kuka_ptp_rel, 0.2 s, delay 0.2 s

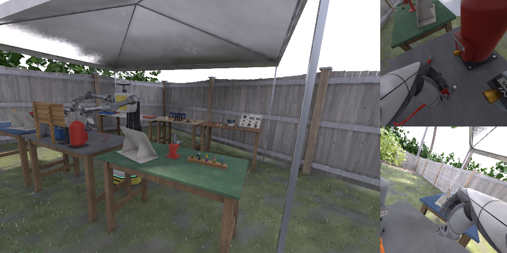R joints 34 95 -54 104 -156 72 -60, 545 -683 232, 35 -33 -88, 27 -86 43, 28, tips 15 29 134, 25 73 135, 7 73 135, -11 44 71. L joints 76 20 -77 70 -115 92 -16, 632 -29 130, 21 -35 -91, 6 -93 37, 12, tips 16 -38 134, 25 -65 136, 7 -66 135, -11 -47 60. Torso joints 835. Base. Camera 1855 1883 586, -90 -40 -19, -41 91 4

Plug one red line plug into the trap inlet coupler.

R: PTP_REL {A1 0.01, A2 0.04, A3 0.01, A4 0.12, A5 0.00, A6 0.09, A7 0.03}
R: GRIP(28.1)
L: PTP_REL {A1 0.53, A2 -1.45, A3 0.47, A4 -4.46, A5 0.47, A6 -1.06, A7 -3.65}
L: GRIP(0.0)
